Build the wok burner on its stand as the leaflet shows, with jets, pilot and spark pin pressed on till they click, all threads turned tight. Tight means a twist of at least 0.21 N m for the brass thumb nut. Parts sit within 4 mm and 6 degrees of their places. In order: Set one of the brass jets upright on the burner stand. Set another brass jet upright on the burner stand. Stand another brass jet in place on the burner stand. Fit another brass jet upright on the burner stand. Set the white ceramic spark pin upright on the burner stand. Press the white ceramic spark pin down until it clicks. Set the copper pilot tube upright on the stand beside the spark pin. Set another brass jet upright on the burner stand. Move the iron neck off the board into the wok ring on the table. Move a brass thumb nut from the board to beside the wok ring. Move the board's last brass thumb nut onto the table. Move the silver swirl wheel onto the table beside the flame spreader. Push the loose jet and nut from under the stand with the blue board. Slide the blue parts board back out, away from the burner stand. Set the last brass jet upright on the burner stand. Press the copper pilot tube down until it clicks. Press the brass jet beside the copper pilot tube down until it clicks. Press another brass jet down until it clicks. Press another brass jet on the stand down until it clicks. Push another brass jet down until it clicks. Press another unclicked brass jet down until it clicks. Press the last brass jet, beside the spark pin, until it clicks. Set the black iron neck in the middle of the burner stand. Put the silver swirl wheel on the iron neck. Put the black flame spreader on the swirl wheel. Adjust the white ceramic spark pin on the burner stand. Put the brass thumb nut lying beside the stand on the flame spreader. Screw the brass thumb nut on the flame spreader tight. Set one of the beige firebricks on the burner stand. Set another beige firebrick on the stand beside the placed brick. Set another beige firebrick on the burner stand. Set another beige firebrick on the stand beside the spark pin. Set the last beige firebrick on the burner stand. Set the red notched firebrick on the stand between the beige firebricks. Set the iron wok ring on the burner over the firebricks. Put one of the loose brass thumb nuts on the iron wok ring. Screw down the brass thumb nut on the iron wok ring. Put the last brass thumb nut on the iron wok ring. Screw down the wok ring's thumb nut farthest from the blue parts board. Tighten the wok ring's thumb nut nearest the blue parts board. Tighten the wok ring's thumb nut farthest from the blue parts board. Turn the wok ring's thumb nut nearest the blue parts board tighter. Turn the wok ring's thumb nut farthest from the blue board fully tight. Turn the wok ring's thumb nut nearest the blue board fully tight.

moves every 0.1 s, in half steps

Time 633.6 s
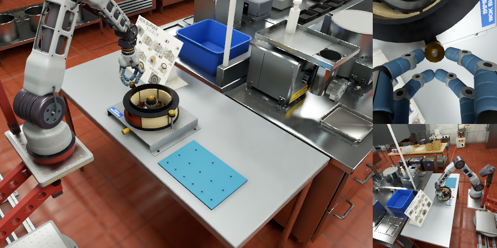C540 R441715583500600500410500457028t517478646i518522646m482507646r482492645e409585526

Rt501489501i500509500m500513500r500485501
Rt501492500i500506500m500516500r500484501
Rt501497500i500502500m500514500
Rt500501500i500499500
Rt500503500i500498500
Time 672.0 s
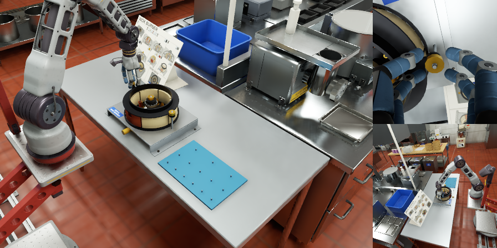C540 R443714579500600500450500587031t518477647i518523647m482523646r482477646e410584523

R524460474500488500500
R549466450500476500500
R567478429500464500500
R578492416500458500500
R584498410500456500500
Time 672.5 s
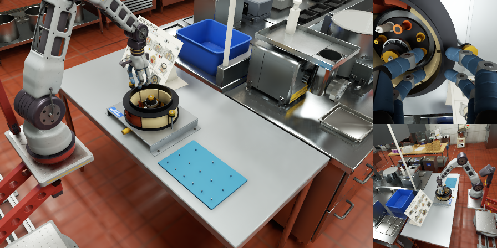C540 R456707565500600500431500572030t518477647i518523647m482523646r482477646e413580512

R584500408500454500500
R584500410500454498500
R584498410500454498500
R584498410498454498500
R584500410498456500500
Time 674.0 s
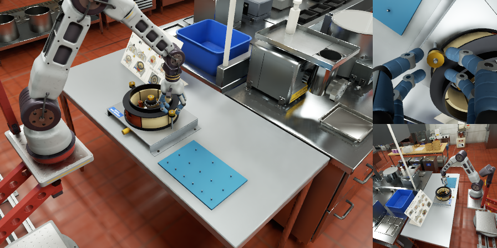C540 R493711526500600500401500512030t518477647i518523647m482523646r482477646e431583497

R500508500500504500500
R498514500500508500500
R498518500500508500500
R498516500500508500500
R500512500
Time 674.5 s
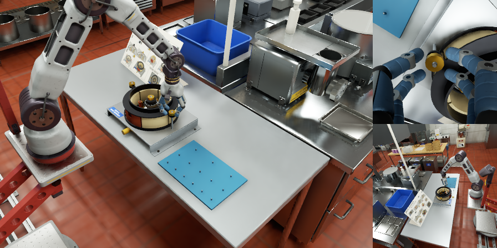C540 R492715526500600500402500518030t518477647i518523647m482523646r482477646e433585498

hold
hold
Rt500502500i500498500m500499500r500501500
Rt500505500i500495500m500496500r500505500
Rt500505500i500495500
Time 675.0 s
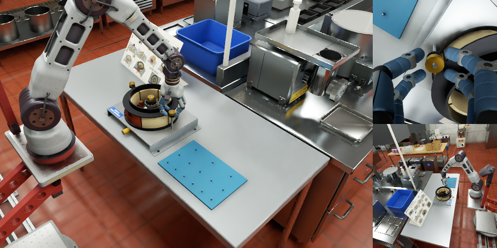C540 R492715526500600500402500519027t518479647i518522647m482522646r482478646e433585498

Rt500505500i500495500m500496500r500505500
Rt500505500i500495500m500496500r500505500
Rt500505500i500495500m500496500r500505500
Rt500505500i500495500m500496500r500505500
Rt500505500i500495500m500496500r500505500
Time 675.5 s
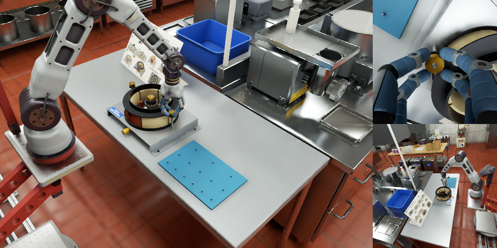C540 R492715526500600500402500519013t518486647i518515647m482516646r482485647e433585498

Rt500505500i500495500m500496500r500505500
Rt500505500i500495500m500496500r500505500
Rt500505500i500494500m500496501r500505500
Rt500505500i500494500m500496501r500506500
Ri500494499m500495500r500507499
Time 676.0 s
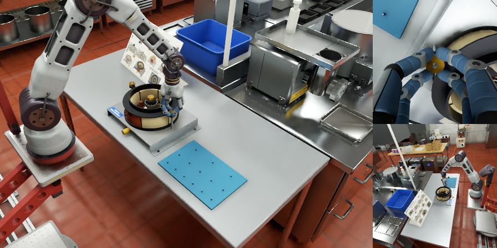C540 R492715526500600500402500519001t519492648i518509648m482511647r482490648e433585498

Rm500493499
Rt500508497i500490496m500491496r500510496
Rt500516492i500478489m500479490r500522489
Rt500521488i500471483m500473484r500529483
Rt499521488i500470482m500472484r500528483
hold
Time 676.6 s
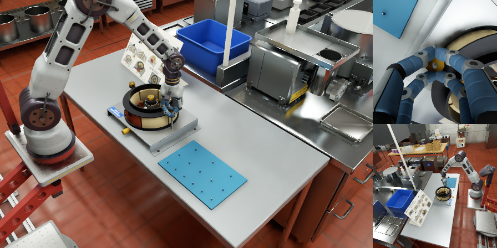C540 R492715526500600500402500518000t520495647i518506647m482504646r482498645e433585499

Rt499521488i500470482m500475484r500525484
Rt499520488i500471482m500476485r500524485
hold
Rt498524486i500467479m500472482r500527481
hold
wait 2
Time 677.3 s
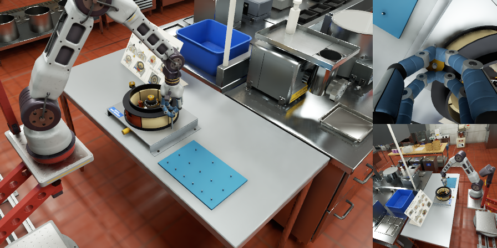C540 R492715526500600500402500518000t521497646i518505647m482504645r482498645e433585499

R500498500500502500500
R500498498500514500500
R500498498500526500500
R500498498500532500500
R500498498500532500500m500471481
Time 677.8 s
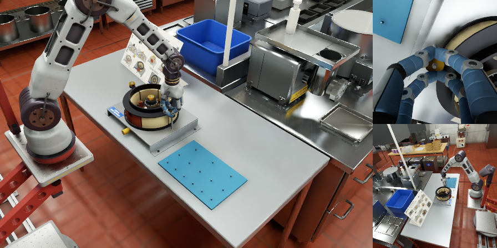C540 R492715526500600500406500535000t521496647i518505647m482506646r482500644e433585498

R500498500500522500500
hold
hold
hold
hold
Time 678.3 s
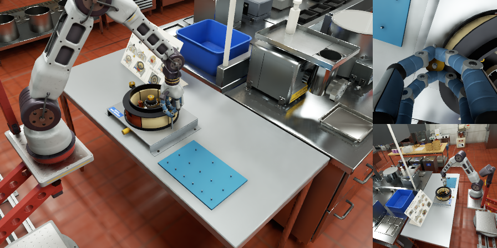C540 R492715526500600500409500541000t521496647i518505647m482506646r482500644e433585498

hold
R498496498
hold
Rr500526483
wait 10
R498498500500512502500
R498498500500524502500
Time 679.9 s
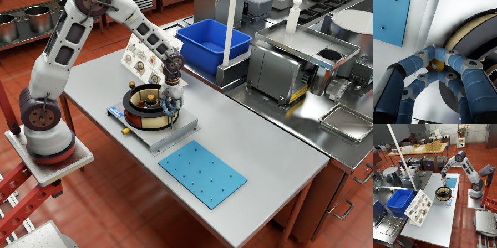C540 R492715526500600500410500544000t521495647i518505647m482506646r482500644e433585498

R500498498500528500500
R500498498500528500500
R498498500500520500500r500524483
hold
Rm500467479
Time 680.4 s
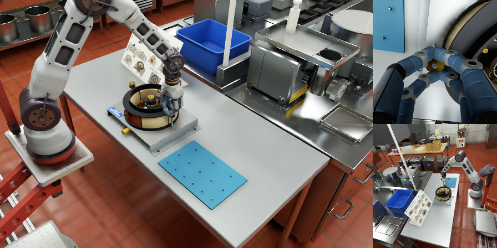C540 R492715526501600500419500559000t520495647i518504647m482508647r482502644e433585498

hold
hold
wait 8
R498498500500512502500
R498498500500524502500
R498498500500530500500
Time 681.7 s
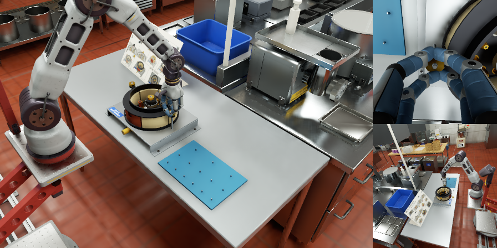C540 R492715526500600500426500567000t520494647i518503646m482509647r482503643e433585498

R498498500500530500500
hold
R498498500500508500500
hold
hold
hold
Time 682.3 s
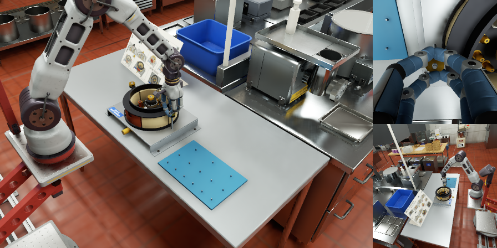C540 R492715526500600500433500574000t520494647i518503646m482509647r482503643e433585498

hold
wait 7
R498498500500514500500
R498498500500526502500
R498498500500532502500t498519489i500476485m500473485r500516490
R498498500500530500500t498525485i500470479m500466479r500522484
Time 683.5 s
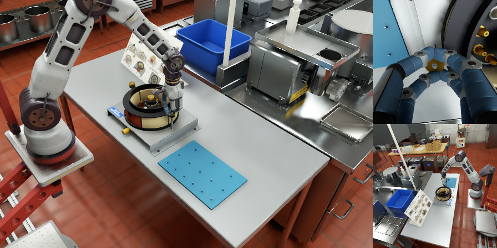C540 R492715526500600500446500584000t520494647i518503646m482510647r482503643e433585498

R498498500500520500500r500522485
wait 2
Rt498521488i500475484m500470483r500517489
Rt498525485i500470479m500466478r500521485
hold
Rm500465478
hold
Rt499523487i500472482m500468481r500519487
Rt499525485i500470479m500466479r500521485
hold
Rm500465478
Rt498523487i500473482m500468481r500519487
Rt498525486i500470480m500466479r500521485
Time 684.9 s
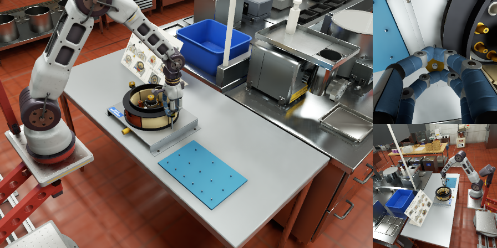C540 R492715526500600500449500586000t520494647i518503646m482510648r482503643e433585498

R498496500500512500500t498525485
R498496500500522500500m500465478
R498496500500530498500
R498496500502536498500
R498496500502534496500
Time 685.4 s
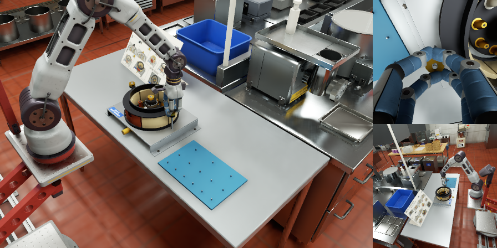C540 R492715526496600498461500592000t520492648i518501646m482513648r482505641e434586499

R498496500504526494500
Rr500518487
Rt499526485i500473480m500462478r500517488
hold
Rr500517488
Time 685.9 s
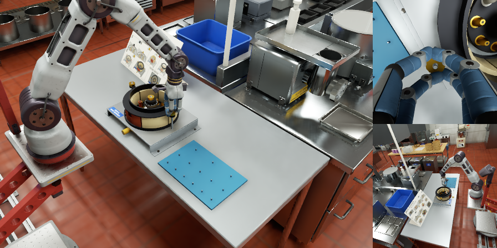C540 R493715526495600498466500594000t520492648i518501646m482514649r482507641e436586499

Ri500472480m500461477
hold
Rm500460477
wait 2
Rr500517488
Rt498520489i500480485m500468483r500510493
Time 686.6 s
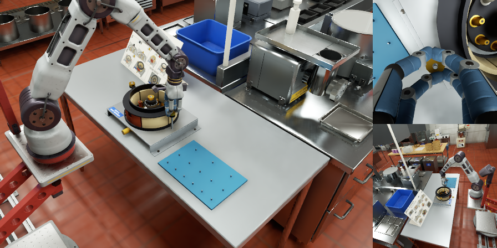C540 R492715526494600498467500595000t520492648i518501646m482515649r482507641e436586499

Rt499503495i500500495m500487492r500491501
Rt499489499i500519500m500505498r500474506
Rt499487499i500523500m500508498r500469506
Ri500528501r500463508
Ri500532502r500457509
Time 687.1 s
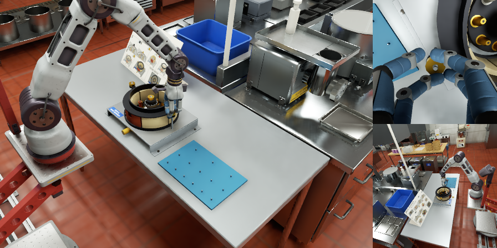C540 R492716526494600497468501595007t519478646i518501642m482522646r482507636e436587500

Rt500498500i500536503r500451510
Ri500540503r500444510
Ri500544503r500438510
Ri500548503r500435510
Ri500550503r500433510
Rr500431510
Ri500551503r500429510
Ri500552503r500428510
hold
Ri500553503
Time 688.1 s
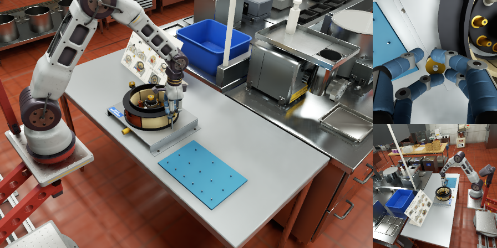C540 R492717526495600497466501594009t519477646i518502641m482523646r482506636e436587500

Ri500554504
hold
Ri500555504
Ri500556504
hold
Ri500557504
Ri500558504
hold
Ri500559504
hold
Ri500560504
hold
Ri500561504
Ri500562504
Rr500429510
hold
Ri500563503
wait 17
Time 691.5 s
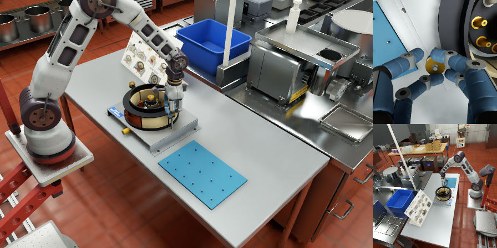C540 R492716526495600497465501594009t519477646i518502642m482523646r482506636e436587500

R496488500507500487500
R496488500507486487500
R496488500509476487500i500563503
R496488500509476489500
R498490500506486494500
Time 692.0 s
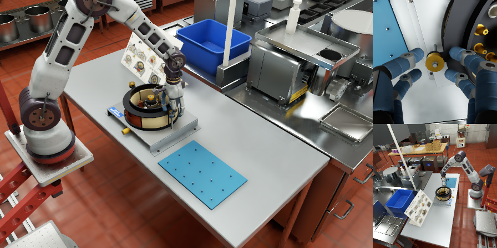C540 R493714525499600499445500583040t519477646i518534649m482523646r482454650e434585499

Ri500526499r500485500
Ri500517499r500526499
Ri500514499r500534499
R494504504500502498500i500512500r500524498
R494504504i500510500r500512498
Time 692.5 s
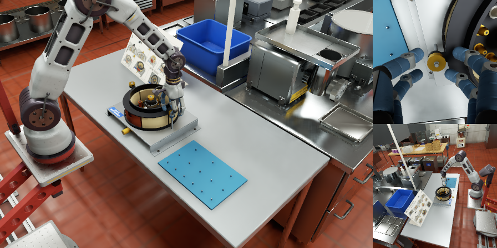C540 R493714525499600501444499583041t519477646i518534648m482523646r482474647e433585498

Ri500509500
Ri500507501r500502500
Ri500506501
Ri500504501
Ri500503501
Ri500501501
Ri500500501
Ri500499500
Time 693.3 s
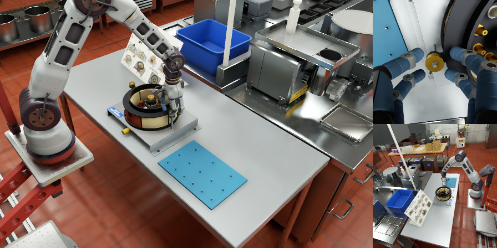C540 R492714526499600501445499583036t519477646i518529648m482523646r482477647e433585498

Ri500499500
Ri500498499
Ri500498499
Ri500497499
hold
Ri500497500
R500494500
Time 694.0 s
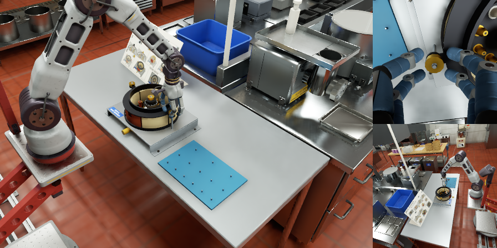C540 R492715526500600500445500583032t519477646i518525647m482523646r482477647e433585498

R500480500i500498500
R493466509500494500500
R472462530500476500500
R450468556500458500500
R429482577500442500500
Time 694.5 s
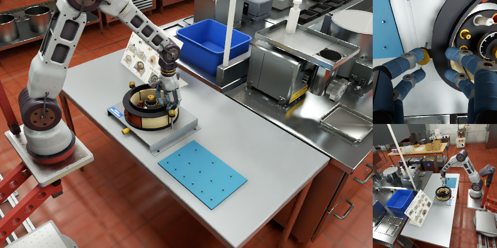C540 R487707532500600500432500573030t519477646i518523647m482523646r482477647e426581499

R420494588500434500500
R414498592500430500500
R414498592500430502500
R414498590502430502500
R416500590502430502500
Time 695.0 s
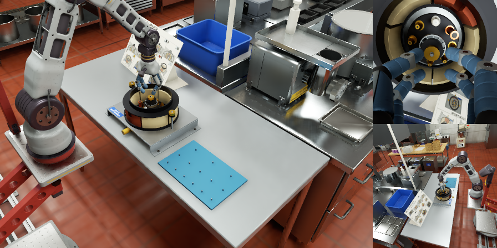C540 R464706556500600500402500518030t519477646i518523647m482523646r482477647e415579508

R414498590500430500500
R418500588500434500500
R427500577502442502500
R446510560502454502500
R470522532502474502500
